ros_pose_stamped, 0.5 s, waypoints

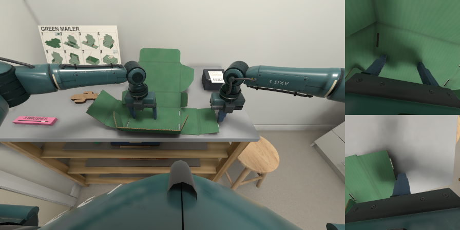R 481 -183 25, 0 -5 -100, -1 -100 5, 0. L 487 148 15, 0 0 -100, 1 -100 0, 84. Base. Head 3 47. Camera 106 4 435, 68 4 -73, 5 -100 0
right_pose: {position: {x: 0.4807, y: -0.1834, z: 0.0250}, orientation: {x: 1.000, y: -0.006, z: 0.002, w: 0.023}}
right_gripper: {position: 0.0000}
left_pose: {position: {x: 0.4865, y: 0.1484, z: 0.0148}, orientation: {x: -1.000, y: -0.003, z: -0.001, w: 0.000}}
left_gripper: {position: 0.0838}
base: {forward: 0.0000, left: 0.0000, turn_left: 0.000}
head: {pan: 0.052, tilt: 0.821}

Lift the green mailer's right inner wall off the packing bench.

right_pose: {position: {x: 0.4825, y: -0.1513, z: 0.0492}, orientation: {x: 1.000, y: -0.006, z: 0.002, w: 0.020}}
right_gripper: {position: 0.0004}
left_pose: {position: {x: 0.4863, y: 0.1497, z: 0.0005}, orientation: {x: -1.000, y: -0.006, z: 0.002, w: 0.003}}
left_gripper: {position: 0.0843}
base: {forward: 0.0001, left: 0.0003, turn_left: 0.000}
